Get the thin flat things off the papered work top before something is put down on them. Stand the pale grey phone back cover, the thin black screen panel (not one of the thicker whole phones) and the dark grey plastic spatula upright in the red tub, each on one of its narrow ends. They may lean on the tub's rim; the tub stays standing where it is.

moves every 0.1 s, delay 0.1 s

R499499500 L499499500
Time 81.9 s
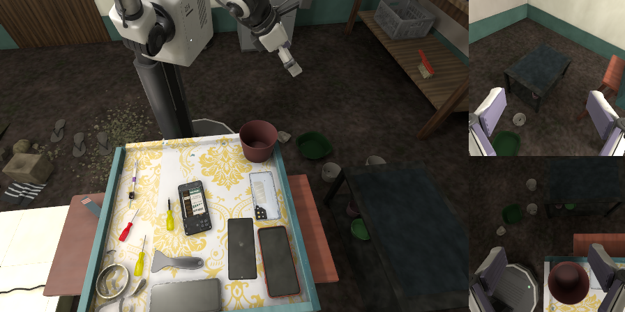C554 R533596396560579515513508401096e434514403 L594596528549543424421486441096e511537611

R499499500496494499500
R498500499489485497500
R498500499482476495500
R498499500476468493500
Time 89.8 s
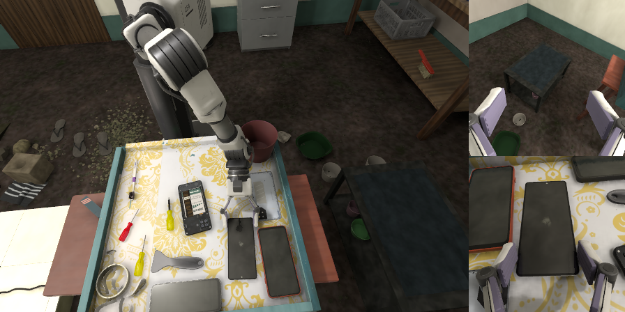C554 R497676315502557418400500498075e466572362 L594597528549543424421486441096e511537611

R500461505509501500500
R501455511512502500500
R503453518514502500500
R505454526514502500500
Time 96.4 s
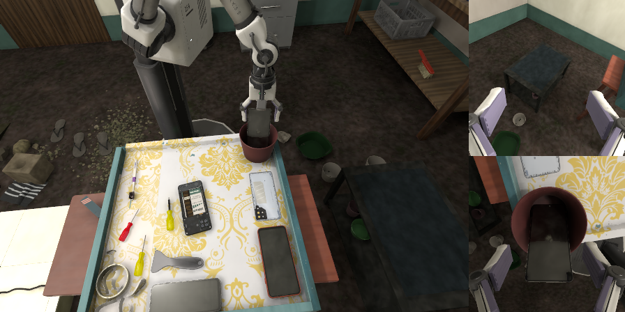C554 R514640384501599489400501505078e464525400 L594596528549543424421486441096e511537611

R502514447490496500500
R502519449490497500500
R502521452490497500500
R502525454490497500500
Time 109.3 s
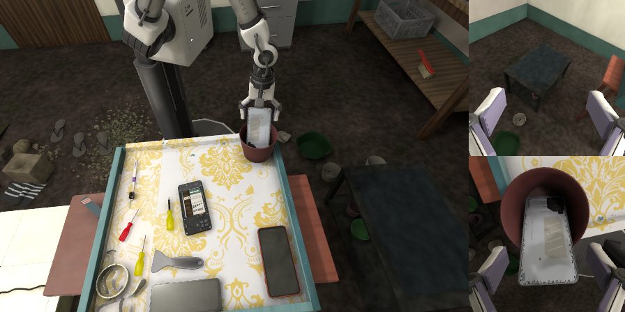C554 R514646392498599488401499511093e472526410 L594597528549543424421486441096e511537611

R486492471495517506500
R481495463494518506500
R478497457494518506460
R475500452494517506460
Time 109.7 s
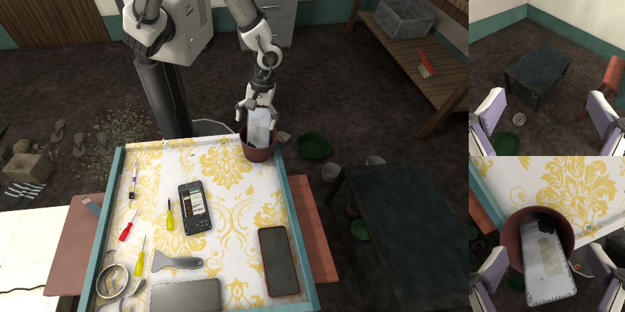C554 R508641380486598483407493536093e467527401 L595597528549543424421486441096e511537611

R474502449494517506460
R473504449494516506469
R473505449494515506500
R473506450494515506500
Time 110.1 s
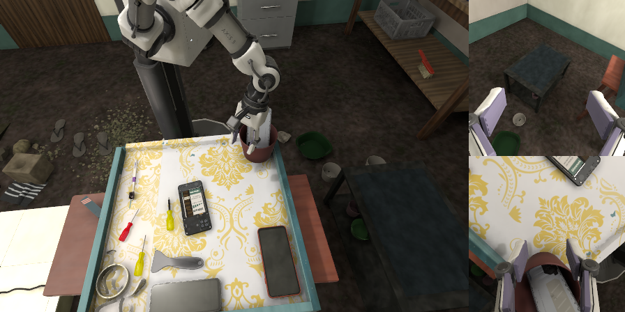C554 R498642360474595482419489558051e457535381 L594596528549543424421486441096e511537611

R473507450494514506500
R472508450494514506500
R472509450494514505500
R473511450494514505500
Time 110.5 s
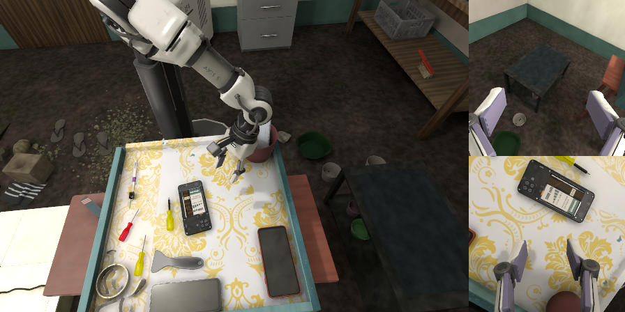C554 R487645339463591483435488575051e447546367 L594596528549543424421486441096e511537611

R474511452494514506500
R473513452494514506500
R474514452494515506500
R474515452494516506500
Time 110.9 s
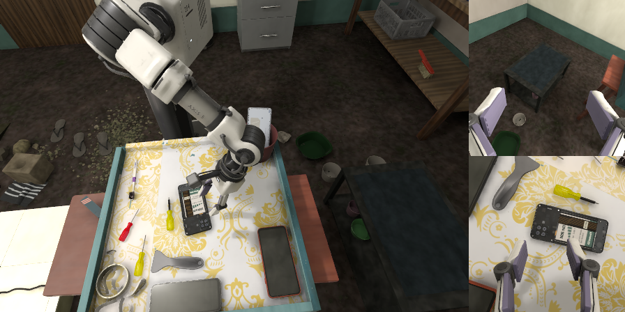C554 R475650318453587486453489587051e444558359 L594596528549543424421486441096e511537611

R475516454493516506500
R477518459493517506500
R480518465493517506500
R485516473494515506500
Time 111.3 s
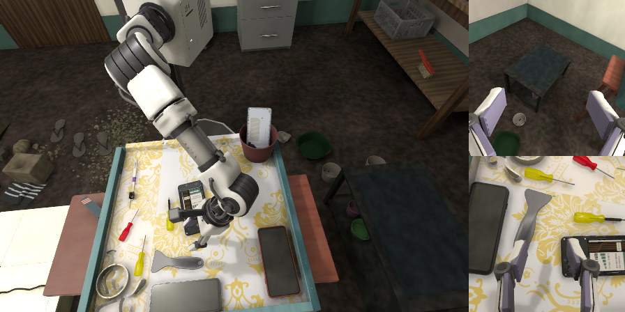C554 R466656301444583492473492596051e450573354 L594596528549543424421486441096e511537611

R490515481494513505500
R495514490495510503500
R497512495496507502500
R498507498
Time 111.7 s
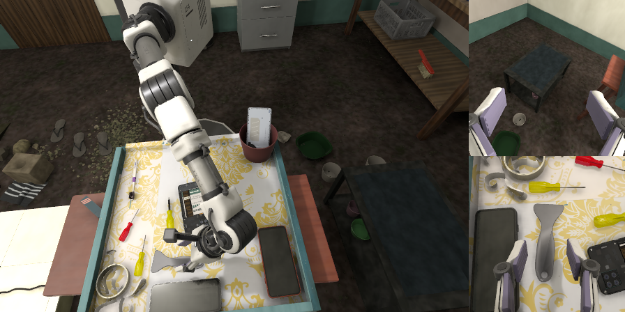C554 R460663291437578499496498600051e459590354 L594596528549543424421486440096e511537611

hold
R499499502500500500500
hold
hold
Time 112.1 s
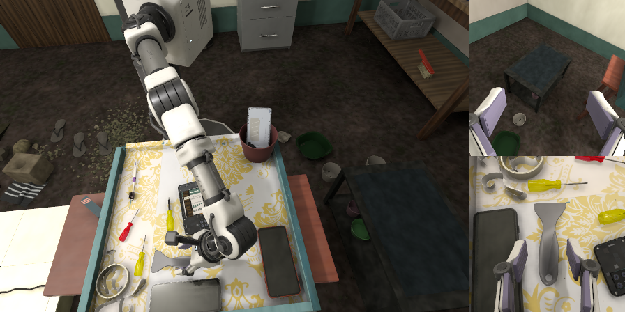C554 R459666289436577500500500600051e460594354 L594596528549543424421486440096e510537611

hold
hold
R499498502
R499497503
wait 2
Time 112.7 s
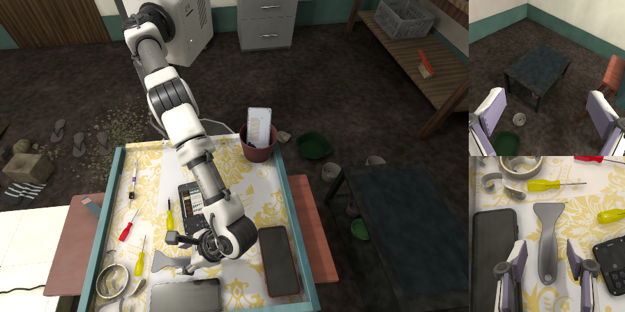C554 R460666290436577500500500600051e460594354 L594596528549543424421486440096e511537611

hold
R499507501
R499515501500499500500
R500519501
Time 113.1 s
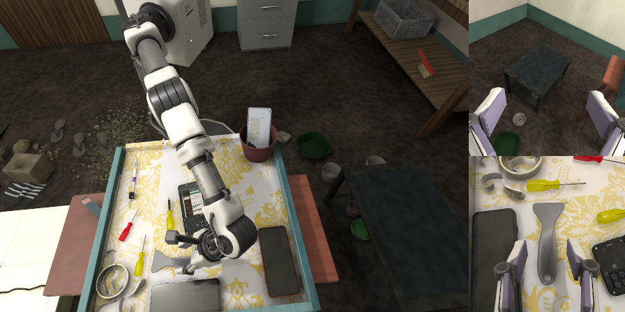C554 R460667290436577501500500600051e461595354 L594596528549543424421486441096e511537611

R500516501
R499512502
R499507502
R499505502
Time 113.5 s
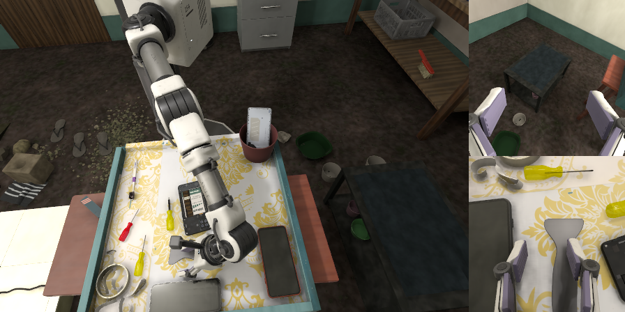C554 R460674290435576500500500600051e462601355 L594596528549543424421486440096e511537611

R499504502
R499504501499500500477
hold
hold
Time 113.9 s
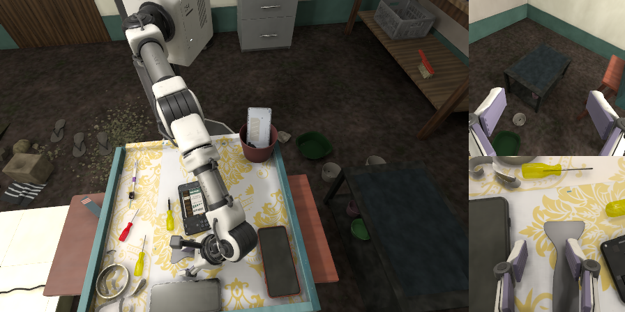C554 R460675290435576500500499600051e463603355 L594596528549543424421486441096e511537611

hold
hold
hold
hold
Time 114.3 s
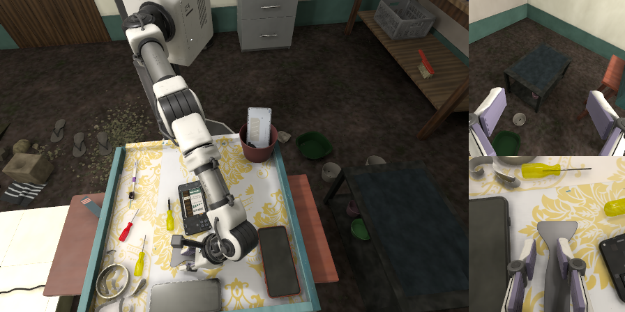C554 R460675291435576500499499600028e463603355 L594596529549543424421486441096e511537611

R499497499499500499500
R502489500499500498525
R512482504499500497500
R521481509499500497500
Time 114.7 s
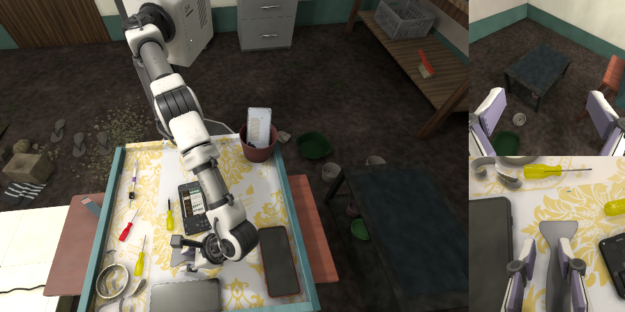C554 R461673290436577500499500600029e462600355 L594597528549543424421486441096e511537610

R526487511500500497500
R524496510500500498500
R514501506
R504501502500500499500
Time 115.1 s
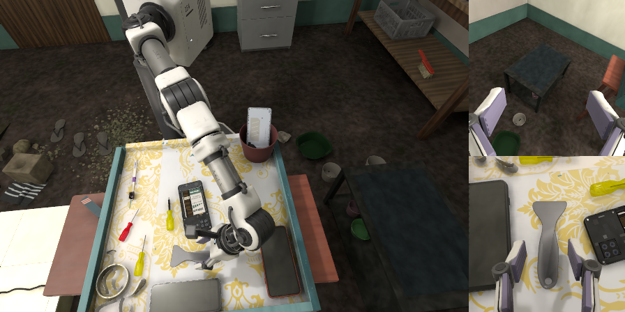C554 R471668293439579499499500600053e466597357 L594596528549543424421486440096e510537611

R499499501
hold
hold
hold
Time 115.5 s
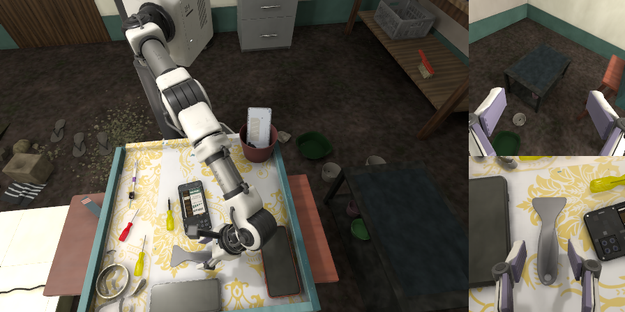C554 R472669293440580500499500600053e467597357 L594596528549543424421486441096e510537611

R499501502
R499505502
R499510501
R499513501
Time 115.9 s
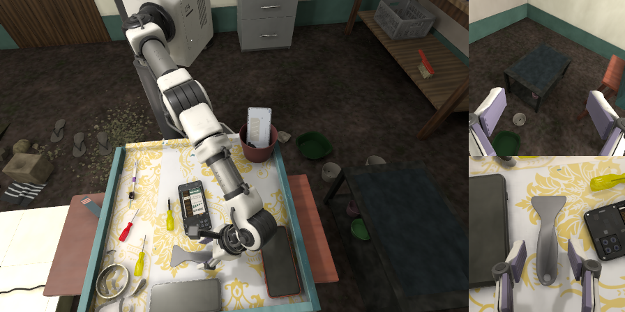C554 R472671293440580500499500600053e467598357 L594596528549543424421486441096e510537611

R498512501
R498508502
R499504502
R499503502
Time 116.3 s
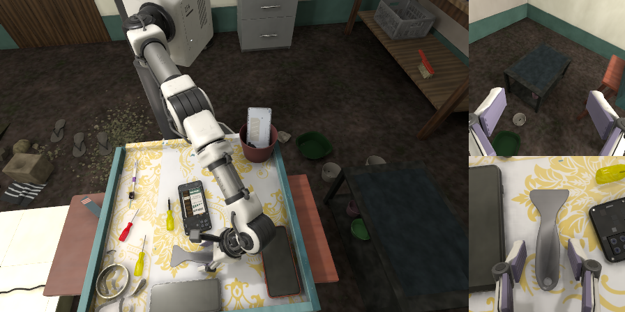C554 R472675293440580500499500600053e468603358 L594596528549543424421486441096e510537611

hold
hold
R499499502500499500474
hold
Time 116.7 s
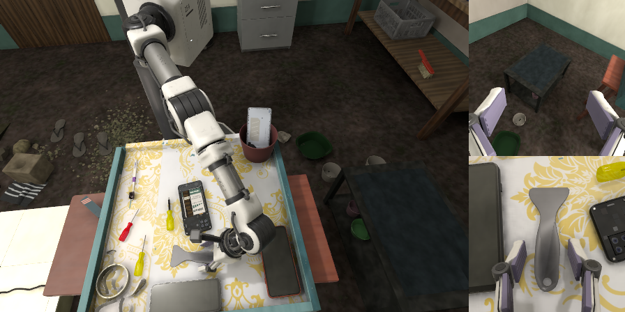C554 R472676293440580499499500600053e468605358 L594596528549543424421486441096e510537611

hold
hold
hold
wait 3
R498492501
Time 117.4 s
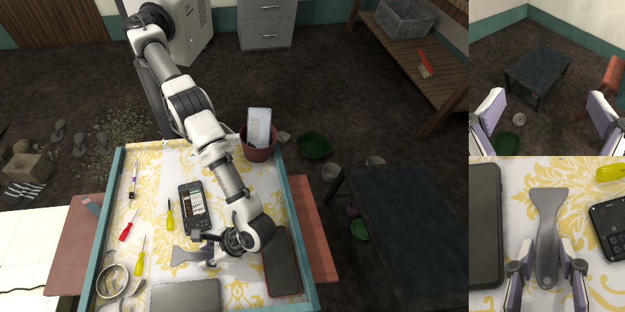C554 R472676294440580499498500600032e468604358 L594596528549543424421486441096e511537611

R498483501499501499500
R498477502496505497500
R498476505493508494500
R499475509491510492500
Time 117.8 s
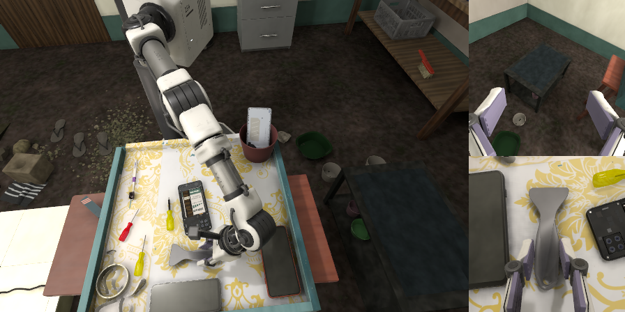C554 R472671293441581499501503600032e467596357 L594596527549543424421486441096e511537611

R501474512490512491500
R503473514490512490500
R504474517490512490500
R505476520490513490500
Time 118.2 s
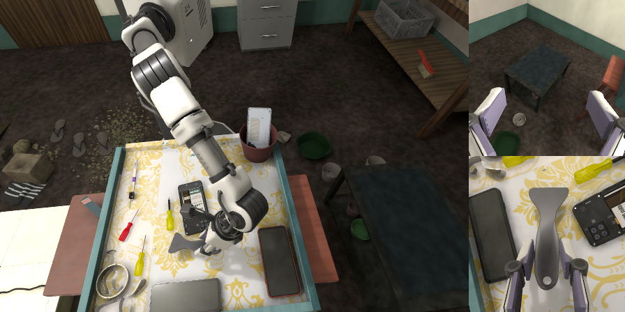C554 R473662297450586495516514598032e456576355 L594596528549543424421486441096e510537611

R507476522490513490500
R508477524490512491500
R509478527490512491500
R510479529490513490500
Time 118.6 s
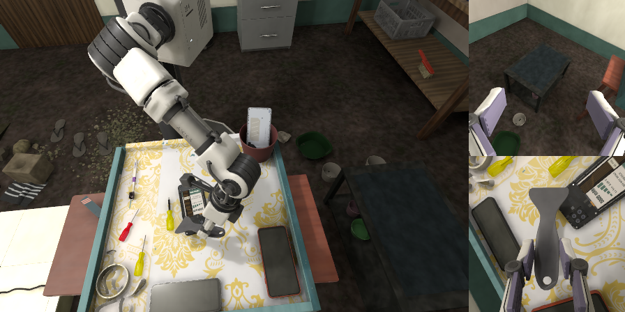C554 R476651306463592488538527589032e443562356 L594596528549543424421486441096e511537611

R511480530490513490500
R511481531491513490500
R512482533490513490500
R513483535490513491500
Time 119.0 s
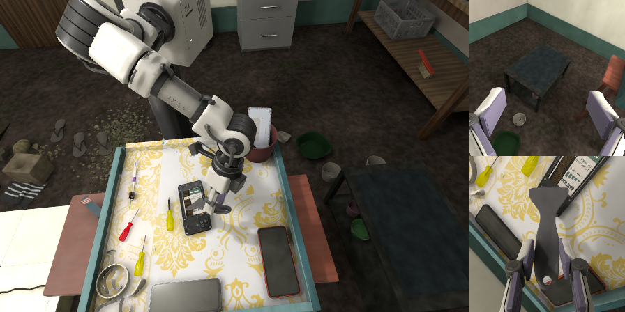C554 R482642318473594479557533575032e433554359 L594596528549543424421486441096e511537611

R514484535490512491500
R515485536490512490500
R515487536490512490500
R515488536491512490500
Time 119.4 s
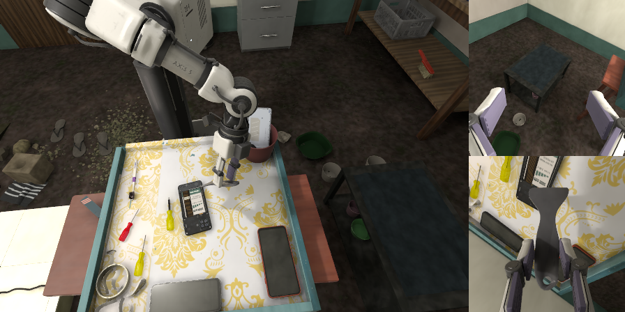C554 R488636333481593467574535558032e433544365 L594596528549543424421486440096e511537610

R516488536491513490500
R516489537490513490500
R516491537490512490500
R516492536490512490500
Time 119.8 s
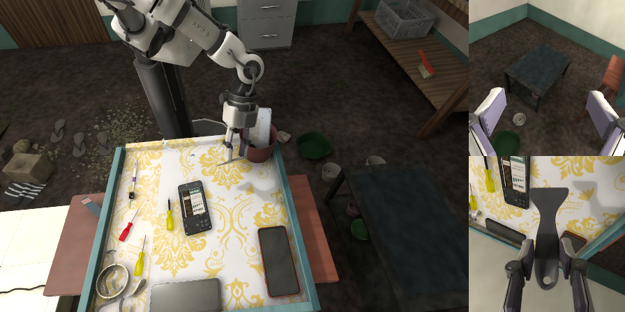C554 R495631346487590458586532540032e442531379 L594596528549543424421486440096e511537610

R516493535490512490500
R516495534490512490500
R516496533491512490500
R516496531491512490500
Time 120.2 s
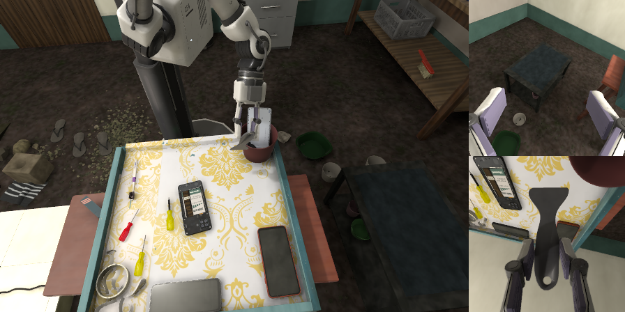C554 R502628361491583445595524520032e459522402 L594596528549543424421486440096e511537610

R514497529491512491500
R512499525492510492500
R511500521493508493500
R510501517495506495500
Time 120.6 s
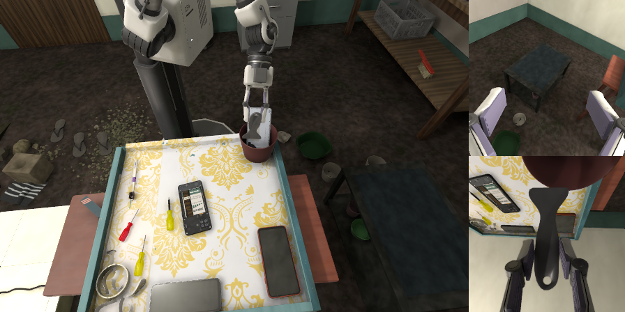C554 R509626375491575434599511498032e472521429 L594597528549543424421486440096e511537611

R508501515497504496500
R505501510499502498500
hold
hold
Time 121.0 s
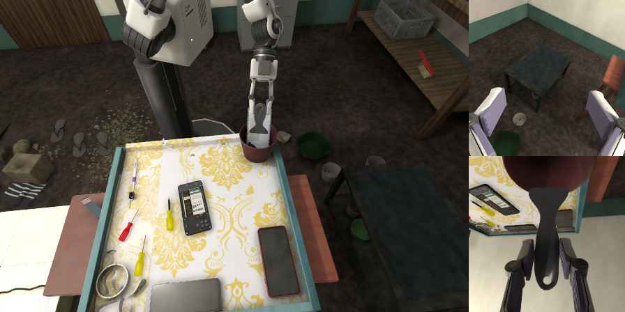C554 R513626382491571430600505491032e478523442 L594597528549543424421486440096e511537610

R498500498
R498502498
R498511498
R499521496
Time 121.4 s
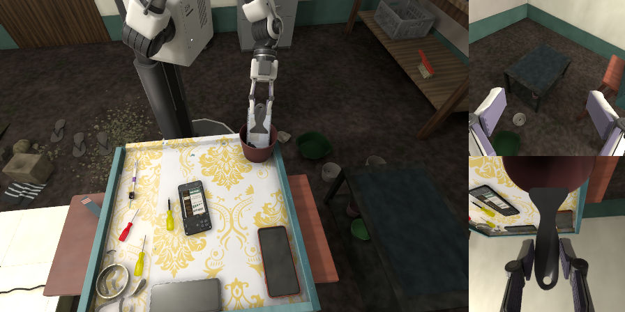C554 R513626382490572431600505491032e478524442 L594596528549543424421486441096e511537611

R499530493
R498536492
R497537493
R498534494
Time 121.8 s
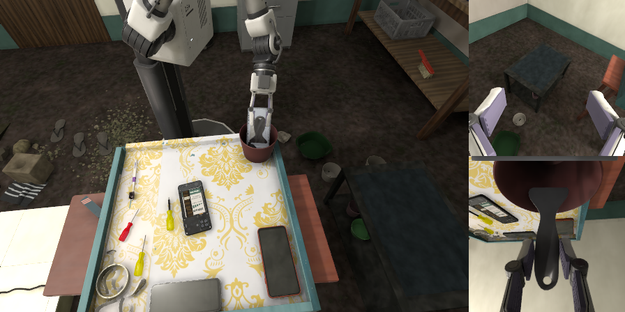C554 R513638379490571431599505491032e486530435 L594596528549543424421486441096e511537611

R498529495
R498524496
R498517498
R499512498
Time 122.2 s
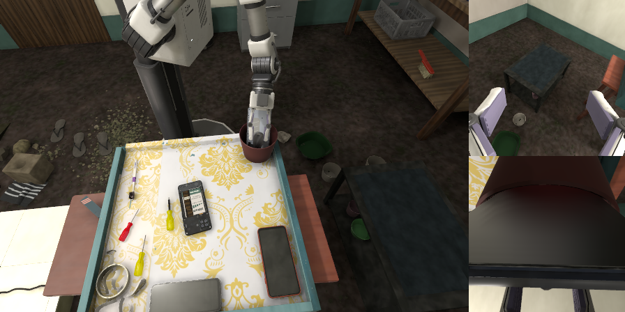C554 R512650377490571431599505491032e494539429 L594596528549543424421486441096e510537611

R499506499
hold
hold
R498500499500500500500
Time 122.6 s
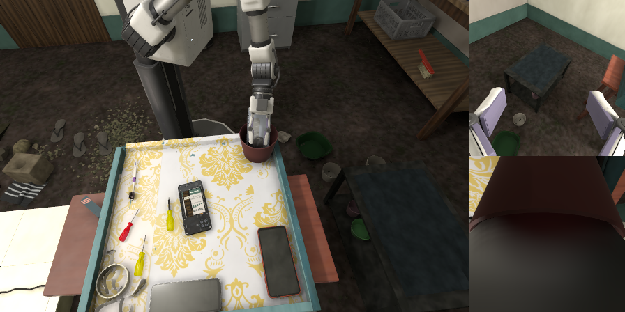C554 R513655377491571431600505491032e496541428 L594596528549543424421486441096e510537611

hold
hold
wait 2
R499500499500500500510
R499500499500500500508
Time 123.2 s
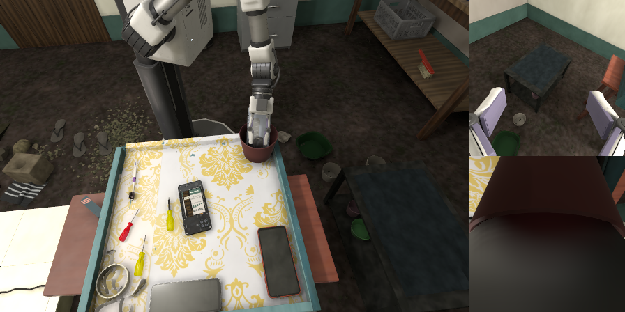C554 R512655377491571430600505491032e496541428 L594596528549543424421486441096e511537611

hold
R498500500
R498495501
R499485503
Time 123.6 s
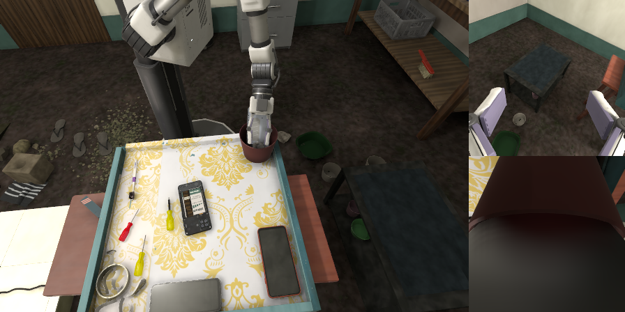C554 R513655377491571430600505491041e496541427 L594596528549543424421486441096e511537611

R499476504503500499500
R499471505509500499500
R499468504514501499500
R499467502517501499500
